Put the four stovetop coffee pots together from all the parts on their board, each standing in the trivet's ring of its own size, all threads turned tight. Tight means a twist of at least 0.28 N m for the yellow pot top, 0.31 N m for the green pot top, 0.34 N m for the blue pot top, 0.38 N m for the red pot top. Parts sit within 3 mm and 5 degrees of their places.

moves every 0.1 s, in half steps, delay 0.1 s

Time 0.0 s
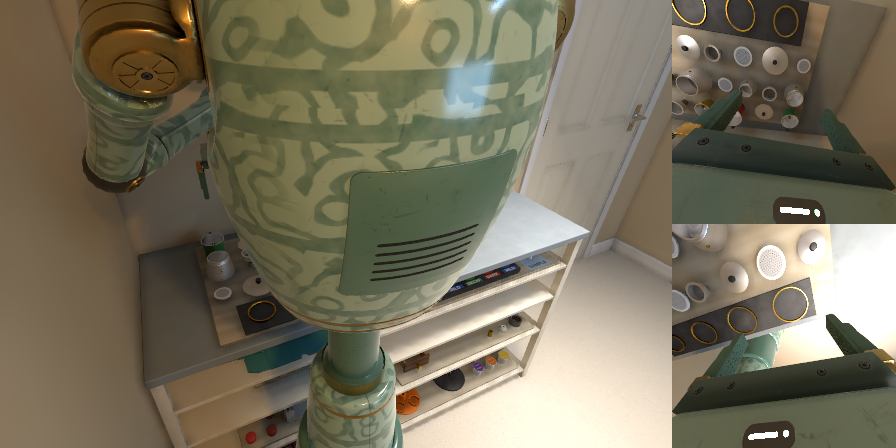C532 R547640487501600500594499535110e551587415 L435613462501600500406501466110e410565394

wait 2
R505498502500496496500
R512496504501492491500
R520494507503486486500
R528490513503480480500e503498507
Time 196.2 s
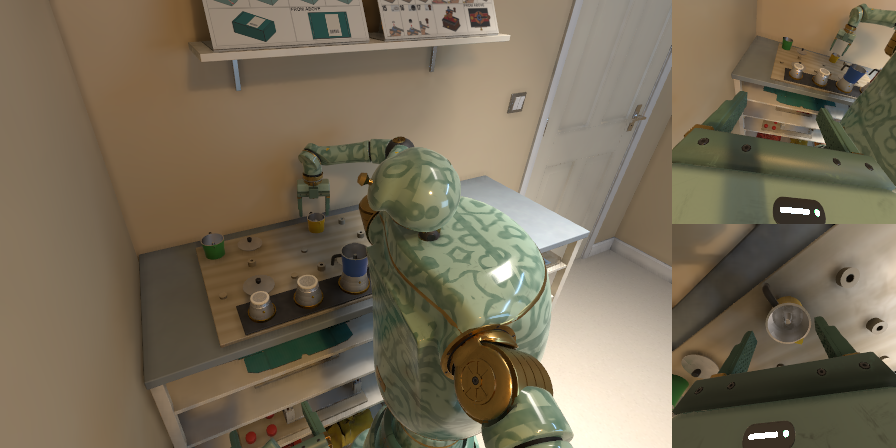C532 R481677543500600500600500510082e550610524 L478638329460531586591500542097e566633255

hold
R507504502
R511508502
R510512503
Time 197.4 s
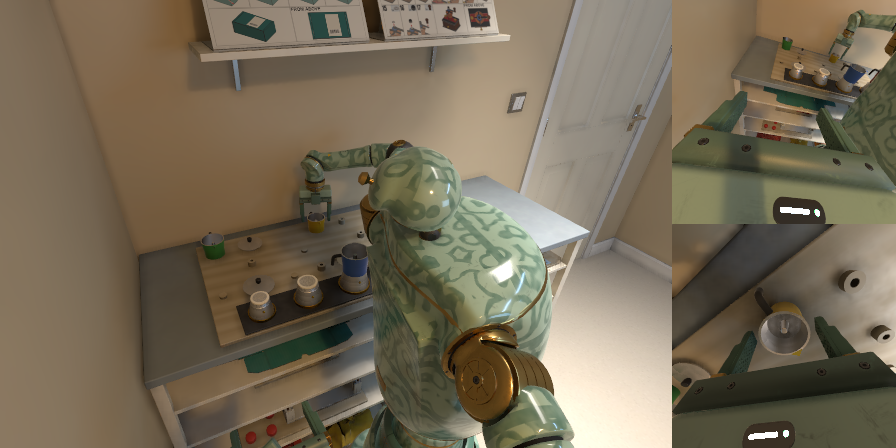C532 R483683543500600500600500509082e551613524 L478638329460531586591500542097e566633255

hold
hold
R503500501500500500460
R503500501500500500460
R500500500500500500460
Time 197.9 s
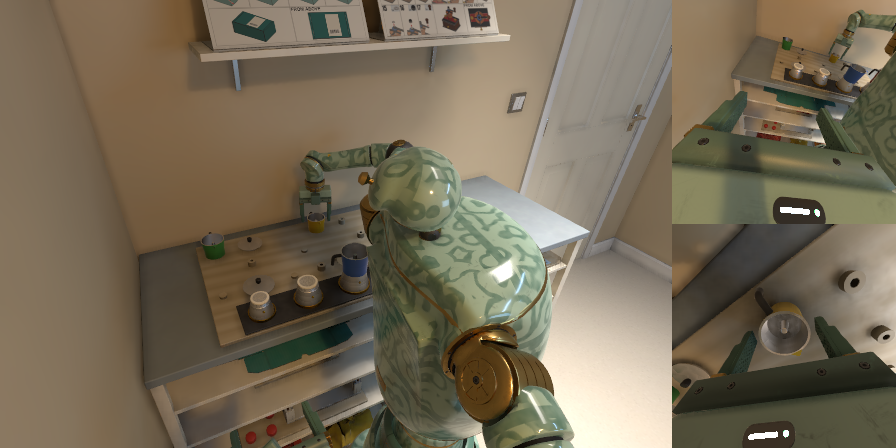C532 R483683543500600500600500509073e551613524 L478638329460531586591500542097e566633255

R500500500500500500490
R500500500501500502490
R500500500501500502490
hold
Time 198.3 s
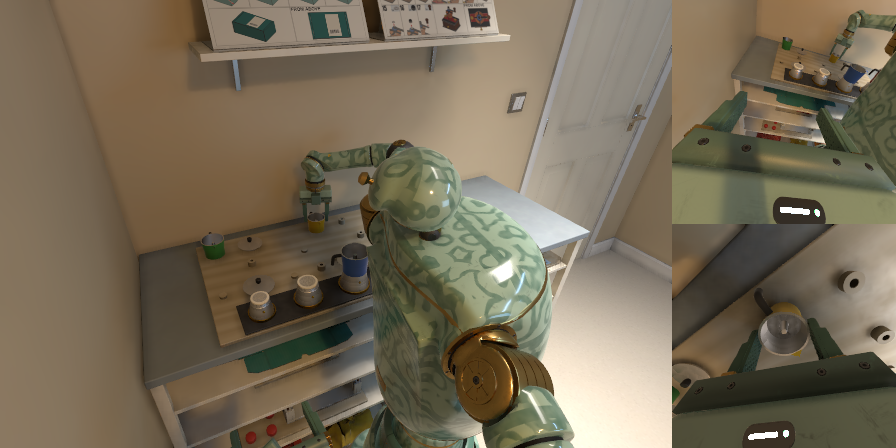C532 R483683543500600501600500509064e551613524 L478638329460531586591500542097e566633255

hold
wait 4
R496478489500494500500 L496508523
R491456471500486500500 L491520549
R483446444500476500500 L486528570
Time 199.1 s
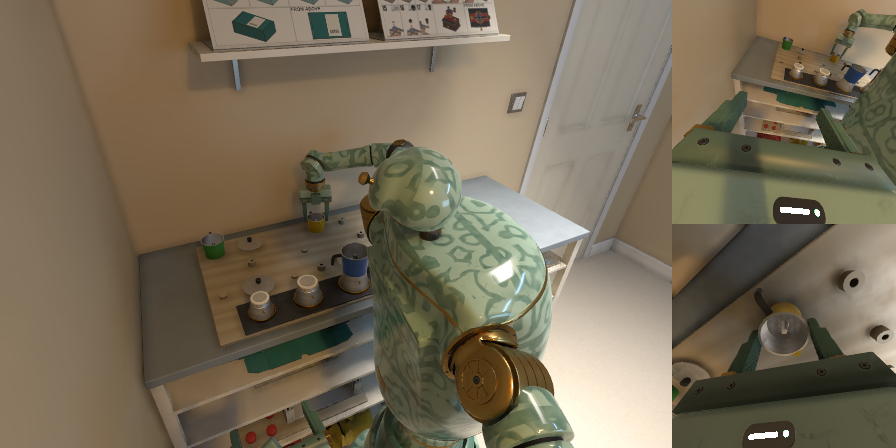C532 R483681542500600501599500511064e551612524 L477639331460531586591500542097e565634255

R476448421498468501500e493482498 L485534583500502500497
R471456408498460501500e485490501 L484538592
R469464401499454498500e474494506 L483538596500500500496
R469470396499450498500e465496509 L483536596498500501500
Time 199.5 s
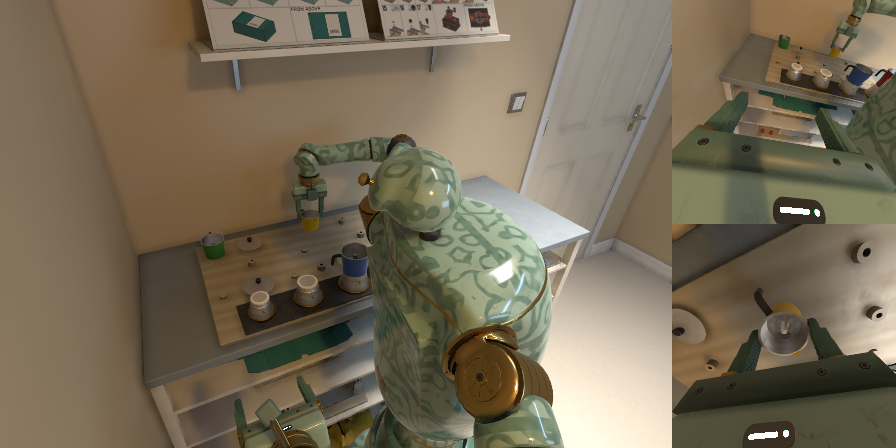C532 R479672529499600501596500530064e550608523 L474645345461531587591500541094e552646258

R469476396498448501500e457500510 L485538596498502501500
R469480396498444501500e444504511 L485538596
R468482394497442499500e431510511 L483540594500502500496
R466486393498440501500e420518509 L483540594
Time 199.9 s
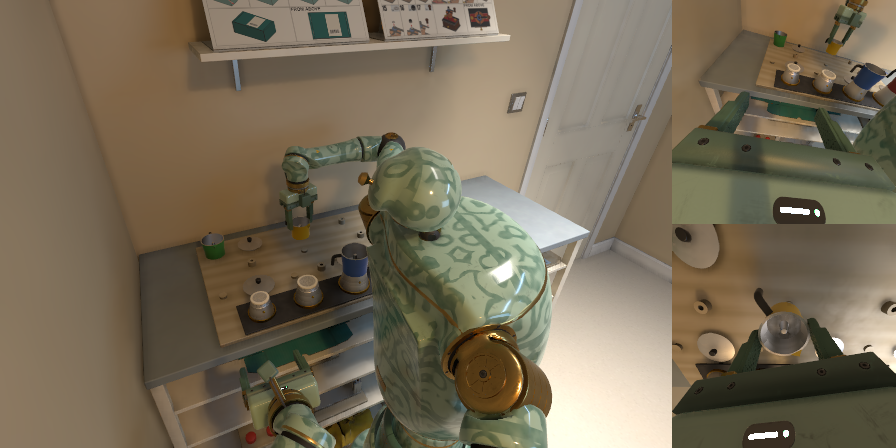C532 R472665504500600501574500567064e541607525 L469654369462531587592500540092e535656267

R466488393500440500500 L483540594
R466490393500440500500 L483540594500500500500
R466492393498442501500 L483542594500502500497
R468494393497444499500 L483544594
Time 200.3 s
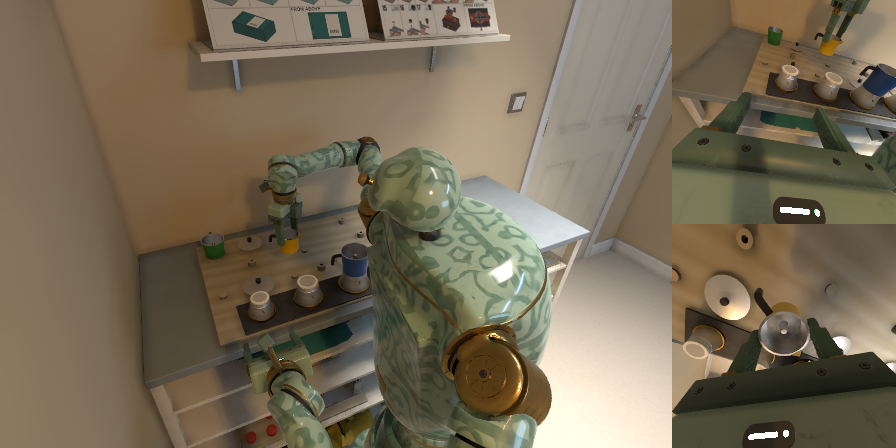C532 R464663481500600501538499593064e521612526 L465663389463531588592500539088e522667282

R468496393497446499500 L482544593498500501500
R466500393498450501500 L481542591498500501500
R466502395500454500500e381542436 L483540584
R469508396500458500500e394520429 L486534570500500500500
